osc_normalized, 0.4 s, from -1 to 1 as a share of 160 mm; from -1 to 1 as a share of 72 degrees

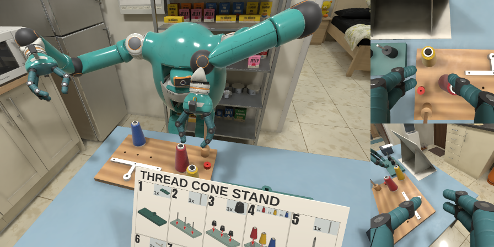R 556 -264 1128, 48 69 -54, 82 -57 0, 34, tips 0 -26 146, 12 25 147, -12 25 147. L 513 180 992, 43 0 -90, -2 -100 0, 50, tips 0 34 146, 12 -33 147, -12 -33 146. Base. Camera 962 313 1409, -75 -27 -60, -30 95 -4

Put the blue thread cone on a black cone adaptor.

[0.000, 0.000, 0.000, 0.000, 0.000, 0.000, 0.46, 0.000, 0.000, 0.000, 0.000, 0.000, 0.000, 0.000, 0.000, 0.000, -0.195, -0.553, 0.102, 0.003, 0.005, -0.107, 0.20, 0.000, 0.000, 0.000, 0.000, 0.000, 0.000, 0.000, 0.000, 0.000, 0.000, 0.000, 0.000]
